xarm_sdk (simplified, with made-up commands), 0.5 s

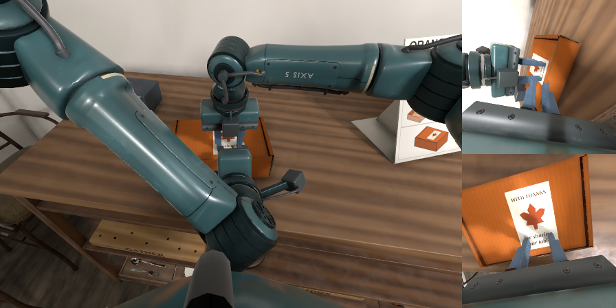R 498 -28 86, 14 0 -99, -1 -100 0, 36. L 411 -26 125, 91 -1 -41, -41 0 -91, 12. Base. Head -4 45. Camera 110 -6 444, 71 -5 -71, -7 -100 0
right.set_servo_cartesian([498.4, -28.1, 85.8, -179.8, -8.2, -0.3])
right.set_gripper_position(276)
left.set_servo_cartesian([410.9, -26.0, 124.5, -114.3, 0.0, -90.4])
left.set_gripper_position(93)
base.move(0.0, 0.0, 0.0)
head.move(-3.9, 45.0)

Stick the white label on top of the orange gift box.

right.set_servo_cartesian([485.6, -50.7, 160.6, -179.9, -7.8, -0.3])
right.set_gripper_position(619)
left.set_servo_cartesian([409.3, 59.4, 143.9, -129.1, -4.7, -90.8])
left.set_gripper_position(539)
base.move(0.1, 0.0, 0.0)
